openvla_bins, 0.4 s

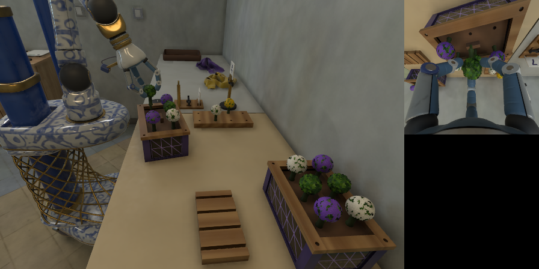R -179 -150 713, 37 77 51, 42 -63 65, 38, tips 0 -27 146, 23 13 146, -25 14 146. Base. Camera 1269, 4 -84 -54

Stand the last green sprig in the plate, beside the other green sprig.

124 147 138 128 128 128 42 128 128 128 128 128 128 128 128 128 128 128 128
